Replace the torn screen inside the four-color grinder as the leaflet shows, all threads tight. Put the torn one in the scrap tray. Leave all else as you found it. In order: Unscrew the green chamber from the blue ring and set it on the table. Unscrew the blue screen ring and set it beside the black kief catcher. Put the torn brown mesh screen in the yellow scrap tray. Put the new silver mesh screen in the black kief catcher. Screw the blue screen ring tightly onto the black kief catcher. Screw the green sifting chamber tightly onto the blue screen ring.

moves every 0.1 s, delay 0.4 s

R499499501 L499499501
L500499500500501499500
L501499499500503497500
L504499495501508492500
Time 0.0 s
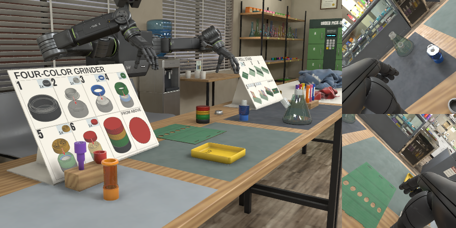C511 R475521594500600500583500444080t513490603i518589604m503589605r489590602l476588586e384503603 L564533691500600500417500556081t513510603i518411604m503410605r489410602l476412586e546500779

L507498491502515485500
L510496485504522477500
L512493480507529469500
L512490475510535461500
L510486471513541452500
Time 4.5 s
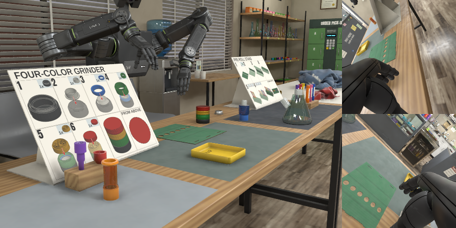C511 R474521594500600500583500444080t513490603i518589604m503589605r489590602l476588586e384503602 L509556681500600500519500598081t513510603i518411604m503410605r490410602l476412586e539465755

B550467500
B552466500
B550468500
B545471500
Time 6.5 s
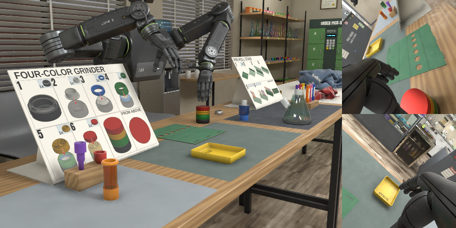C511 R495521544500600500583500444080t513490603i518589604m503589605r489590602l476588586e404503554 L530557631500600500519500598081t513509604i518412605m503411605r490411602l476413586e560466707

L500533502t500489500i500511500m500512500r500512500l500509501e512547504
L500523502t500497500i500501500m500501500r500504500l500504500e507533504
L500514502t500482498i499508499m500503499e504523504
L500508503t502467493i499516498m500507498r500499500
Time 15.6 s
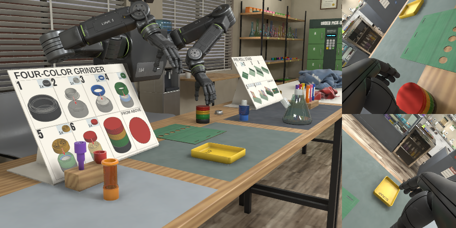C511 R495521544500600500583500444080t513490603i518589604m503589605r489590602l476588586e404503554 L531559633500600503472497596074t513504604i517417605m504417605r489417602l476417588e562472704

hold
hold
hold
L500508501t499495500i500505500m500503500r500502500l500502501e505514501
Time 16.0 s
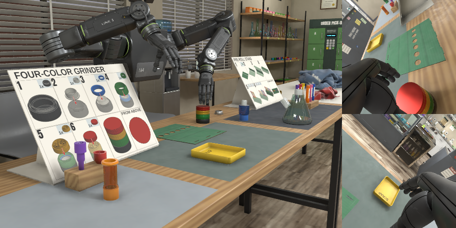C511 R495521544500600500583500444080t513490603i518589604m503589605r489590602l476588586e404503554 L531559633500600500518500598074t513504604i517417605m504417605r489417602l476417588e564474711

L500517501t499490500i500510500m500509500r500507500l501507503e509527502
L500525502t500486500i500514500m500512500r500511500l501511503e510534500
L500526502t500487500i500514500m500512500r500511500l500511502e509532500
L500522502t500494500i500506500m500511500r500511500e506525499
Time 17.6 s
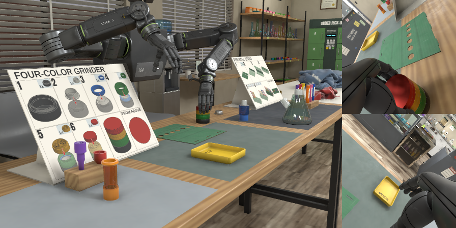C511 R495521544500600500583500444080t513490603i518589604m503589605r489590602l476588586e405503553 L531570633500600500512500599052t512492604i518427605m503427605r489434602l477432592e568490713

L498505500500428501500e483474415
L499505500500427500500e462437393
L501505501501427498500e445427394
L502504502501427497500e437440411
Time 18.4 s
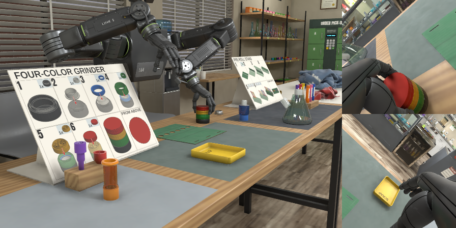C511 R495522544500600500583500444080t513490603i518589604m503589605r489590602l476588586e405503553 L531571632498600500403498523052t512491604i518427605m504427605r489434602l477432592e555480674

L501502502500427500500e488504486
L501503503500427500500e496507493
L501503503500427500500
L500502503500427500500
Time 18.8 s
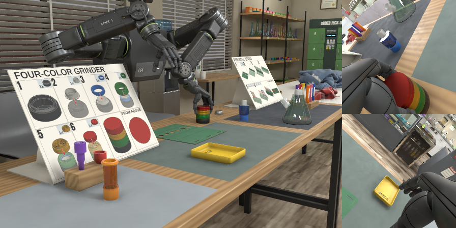C511 R495521544500600500583500444080t513490603i518589604m503589605r489590602l476588586e405503553 L531571632500600500426500433052t512492604i518428605m504428605r489435602l477432592e544476662

L500502503500427500500
L500503504501427500500
L499503504501427501500e531516533
L499503503500427501500e537521545
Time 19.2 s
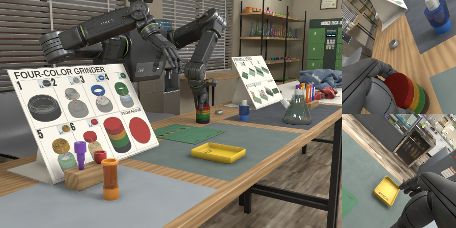C511 R495521544500600500583500444080t513490603i518589604m503589605r489590602l476588586e405503553 L532571632500600499491499400052t512492604i518428605m504428605r489435602l477432592e545479662

L499502503500427501500e539524555
L499502503500427501500
L499502503500427501500
L498503503500427501500e518497554
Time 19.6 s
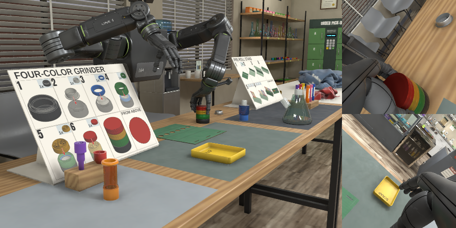C511 R495521544500600500583500444080t513490603i518589604m503589605r489590602l476588586e405503553 L532571633501600500569499428052t511492604i518428605m504428605r489435602l477432592e555483672

L498502502500428501500
L498502502500437501500
L499502502499450501500
L499502502499469501500
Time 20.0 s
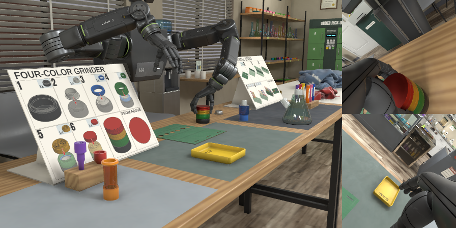C511 R495521544500600500583500444080t513490603i518589604m503589605r489590602l476588586e404503554 L532571633501600500600499504052t510492604i518428605m504428605r489434602l477432592e564485691

L499502502500484501500
hold
hold
hold
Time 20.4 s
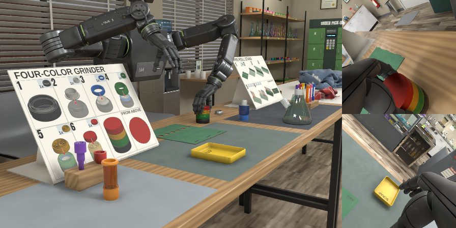C511 R495521544500600500583500444080t513490603i518589604m503589605r489590602l476588586e404503554 L531571633500600500579500562052t509492604i518428605m504427605r489434602l477432592e564479700

L499500501t504479497i500511499m500505499
L499497501t501493500i500504500m500502500r500501500
L499493501t500501500i500499500m500499500r500499500l500499500
L499489502t500501500m500499500r500498500l500498500
L500482501t500501500i500498500m500498500r500498500l500497500e498492507
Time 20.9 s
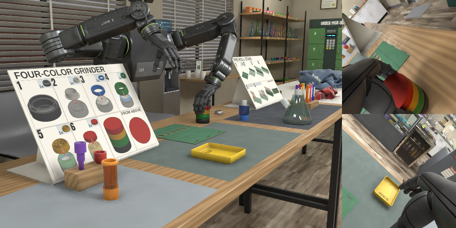C511 R495521544500600500583500444080t513490603i518589604m503589605r489590602l476588586e404503554 L531571633500600500575500566052t509492604i518428605m504427605r489434602l477432592e564478700

L500476501499502499500t500501500i500498500m500498500r500497500l500497500e498490510
L500473501499511500500t500506500i500495500m500495500r500493500l500493499
L500474502500524500500t502512500i499492500m500490500r500487500l500488497
L501482502500543500500t503509500m500493500r501488500
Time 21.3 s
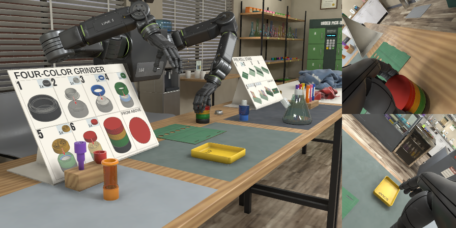C511 R495521544500600500583500444080t513490603i518589604m503589605r489590602l476588586e404503554 L531568633500600500575500566056t509495604i518426605m503425605r489432602l477430592e564476701

L501491501500558500500t503504500m500498500
L501497500500568500500t501499500
L500499500501572500500t501499500
L500500500501573500500e483507443
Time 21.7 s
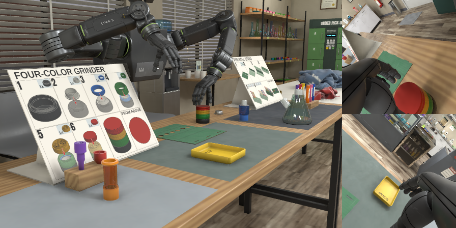C511 R495521544500600500583500444080t513490603i518589604m503589605r489590602l476588586e404503554 L531560633500600500589500546075t511505604i518418605m503417605r489420602l477419589e564476703

L499500500501574500500e471488439
L499500500500574500500e452464433
L499499500501574500500e439453435
L500499500501573499500e438457446
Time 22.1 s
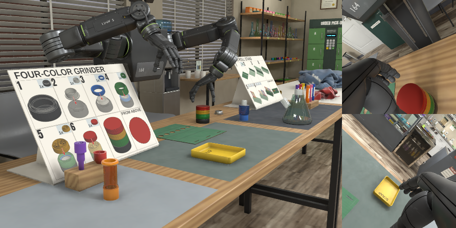C511 R495521544500600500583500444080t513490603i518589604m503589605r489590602l476588586e404503554 L532559633500600500594500467074t513504604i517417605m503418605r490417602l477417588e563483688

L501499501501573499500
L501500502501573499500
L501500502501574499500e482488491
L500500501500574499500e494493500
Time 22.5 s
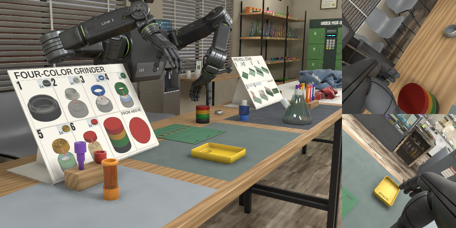C511 R495521544500600500583500444080t513490603i518589604m503589605r489590602l476588586e404503554 L531559633499600499536499407074t513504604i517417605m503418605r490417602l477417588e546470668

L499500500500574500500e506497508
L498500500500574500500e514500514
L498500500500574500500
L498500500499573500500
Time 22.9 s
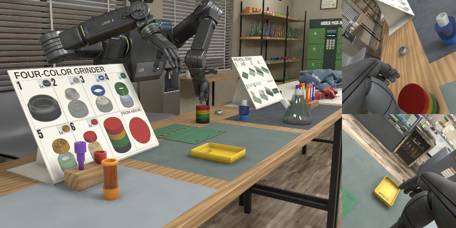C511 R495521544500600500583500444080t513490603i518589604m503589605r489590602l476588586e405503553 L532559633500600500453500412074t513504604i517417605m503418605r490417602l477417588e538465663

L497499501499573500500e508482526
L497499502500574500500e522492538
L497499503500574500500e538507553
L497500503500574501500e546517565
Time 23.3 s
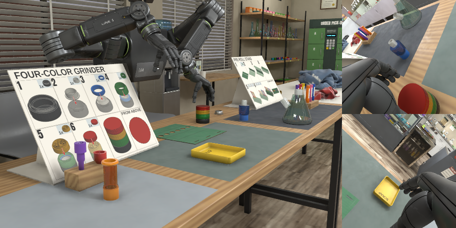C511 R495521544500600500583500444080t513490603i518589604m503589605r489590602l476588586e405503553 L532559632500600501402500479074t513504604i517417605m503418605r490417602l477417588e543463669

L498500504499574501500e548530577
L498500504499574501500e544539583
L499500504499572500500e533539576
L500500504498563500500e518526555
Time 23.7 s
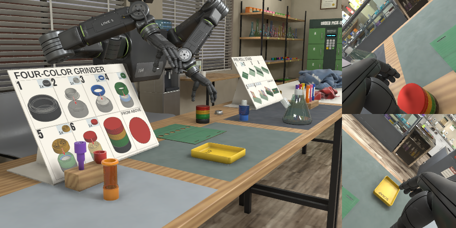C511 R495521544500600500583500444080t513490603i518589604m503589605r489590602l476588586e405503553 L531559632500600501420499560074t513504604i517417605m503418605r490417602l477417588e552463684

L500499502498551501500e506509530
L500498500497532501500
hold
hold
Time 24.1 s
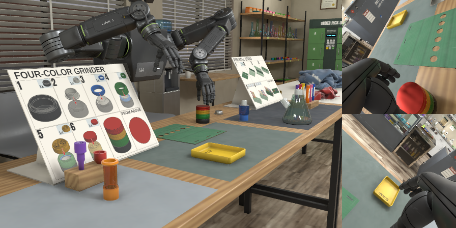C511 R495521545500600500583500444080t513490603i518589604m503589605r489590602l476588586e404503554 L531559633501600502491498600074t513504604i517417605m503418605r490417602l477417588e564474708

L500500502500501501500
hold
hold
L499500501
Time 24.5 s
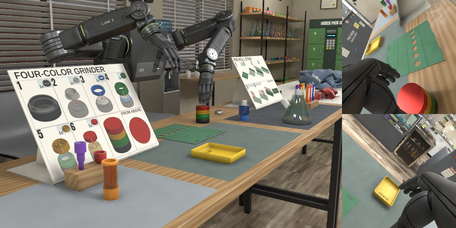C511 R495521544500600500583500444080t513490603i518589604m503589605r489590602l476588586e404503554 L531559633501600500518500598074t513504604i517417605m503418605r490417602l477417588e564474712

L499504501t500493500i500505500m500506500r500506500l500502501
L499512501t500488500i500511500m500511500r500511500l500507503
L499520502t500487500i500511500m500512500r500512500l500508503
L499525502t500488500i500511500m500512500r500512500l500510502e510535501
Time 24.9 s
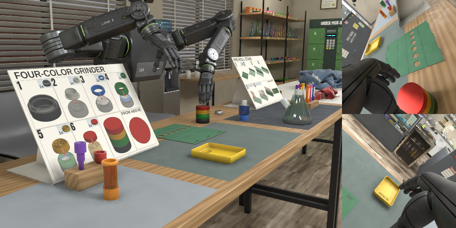C511 R495521544500600500583500444080t513490603i518589604m503589605r489590602l476588586e404503554 L531559633500600500519500598074t513504604i517417605m503418605r490417602l477417588e564474712

L499524502t500497500i500501500m500501500r500505500l500508501e510535504
L500523503t500492500i500503500m500501501r500503500l500506500
L501523503
Lm500507500
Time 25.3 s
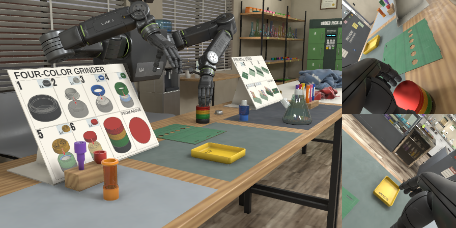C511 R495521544500600500583500444080t513490603i518589604m503589605r489590602l476588586e404503554 L531564633500600500519500598049t513491604i517429605m503430604r490431602l477427592e566480711

Lt500489499i500507500
Lt500487499r500502500
L500504502500499500500
L500507502500497500500t500485499i499509500m501507499
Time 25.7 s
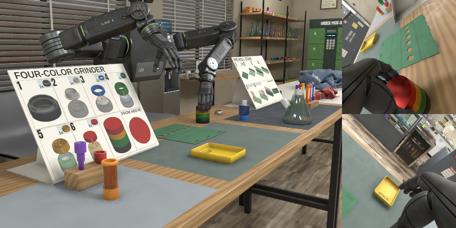C511 R495522544500600500583500444080t513490603i518589604m503589605r489590602l476588586e405503553 L531569633500600500519500598053t513493605i518427605m503427605r489433602l477433592e568487712

L500508502500489500500t500484499m501508499
L500508502501478500500t501482498i499510499r501502500
L500508502501462500500
L500507501501446500500t502480497i499511499m501509499r501503500e502543485
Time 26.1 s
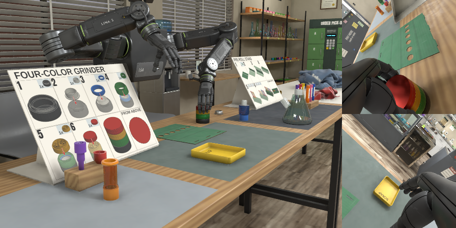C511 R495521544500600500583500444080t513490603i518589604m503589605r489590602l476588586e405503553 L531570633500600500518500598053t512493604i518428605m503427605r489433602l477433592e568488712

L500506501500435500500t502478497m501508500e499527460
L499505501500429500500e491495430
L499505501500428500500t502477497i499513500e472450401
L500504501500427499500t502476496m500509499e452428392
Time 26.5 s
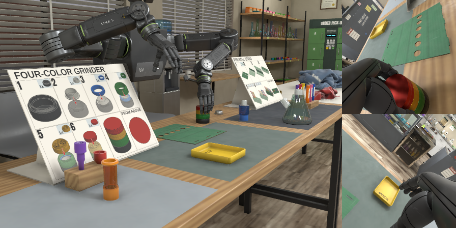C511 R495521544500600500583500444080t513490603i518589604m503589605r489590602l476588586e405503553 L531571633500600501481499598052t512492604i518427605m503427605r490433602l477433592e569499712

L502504502501427498500t503475496i499515500m500510499e440431403
L502503502501426497500t503474495i498516499m501511499r500504499e441454425
L502502503501426498500e453477447
L502502503501426499500e466491464
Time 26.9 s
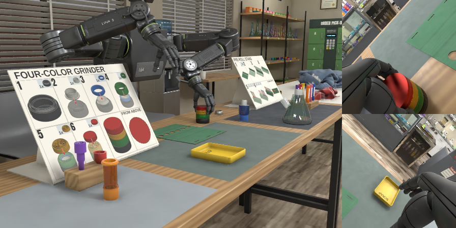C511 R496521544500600500583500444080t513490603i518589604m503589605r489590602l476588586e405503553 L531571632497600500415498553052t512491604i519427605m503426605r489432602l477433592e563488685

L502502503501426499500t499473495e476499474
L501502503501427499500e484503482
L500502503500427500500e492506489
L500502503500427500500i499513499m501507499e501509497
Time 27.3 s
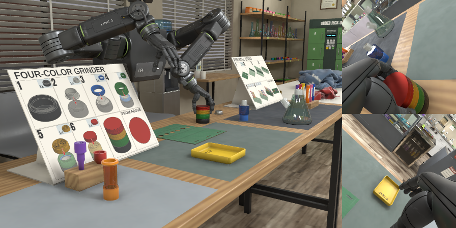C511 R495521544500600500583500444080t513490603i518589604m503589605r489590602l476588586e405503553 L531571632499600500405499470052t514492604i519427605m503427605r489434602l477433592e546476664

L500502503500427500500
R500499502 L499502503500427500500
L499502504500427501500
L499502504500427501500
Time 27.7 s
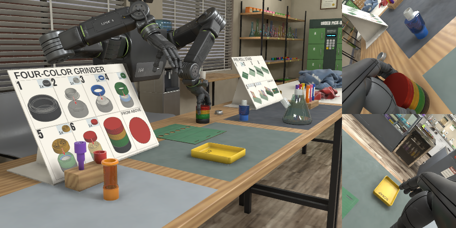C511 R495521544500600500583500444080t513490603i518589604m503589605r489590602l476588586e405503553 L532571632500600499460499408052t513492604i519428605m503428605r489434602l477433592e543477660

L499502503500427501500e535519539
L498502503501427501500e539524551
L498502503501427501500e537523557
L498502503500427501500t499472495i498513499r501502500
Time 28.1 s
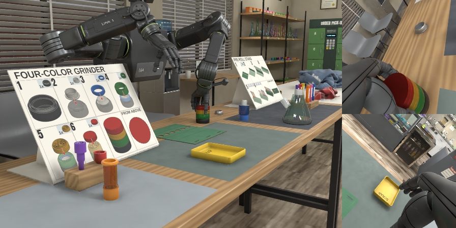C511 R495521544500600500583500444080t513490603i518589604m503589605r489590602l476588586e405503553 L532571633501600499543499410052t512492604i519428605m504428605r489434602l477433592e551481667

L498502502500427501500
L498502502499426501500e514492551
L499502501499432501500t503472495m500509499
L499501501499443501500
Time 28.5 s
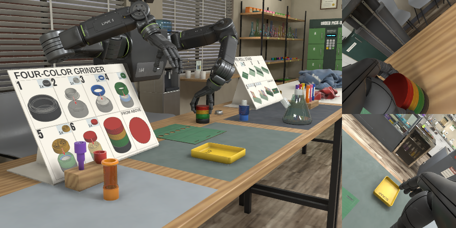C511 R496521544500600500583500444080t513490603i518589604m503589605r489590602l476588586e404503554 L532571633501600500596499473052t510492604i519429605m504427605r489434602l477433592e562486684

L499499501499459501500
L500496501500477501500t505472495
L500491501
L500486501
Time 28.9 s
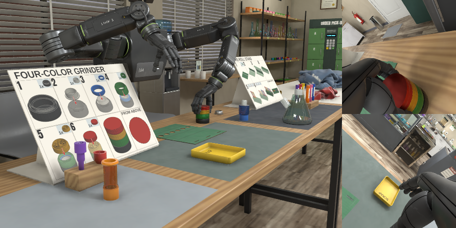C511 R495521545500600500583500444080t513490603i518589604m503589605r489590602l476588586e404503554 L531571633501600500587499549052t509492604i519429605m503427605r490433602l477433592e565481699

L499482501
L499483501
L499487501
hold
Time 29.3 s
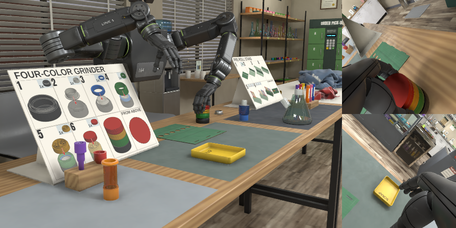C511 R495522544500600500583500444080t513490603i518589604m503589605r489590602l476588586e405503553 L531569633500600501576500565052t512492604i519428605m503427605r490433602l477433592e564476701

hold
hold
hold
L500499501500511500500
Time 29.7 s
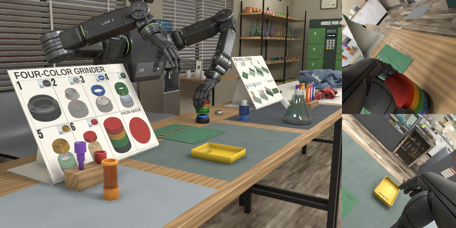C511 R495521544500600500583500444080t513490603i518589604m503589605r489590602l476588586e404503554 L531565633500600500576500566052t512492604i519428605m503427605r490433602l477433592e563473702

L500499501500524500500
L500499501499542500500
L500499501499556500500
L500499501500565500500
L500499501500569500500
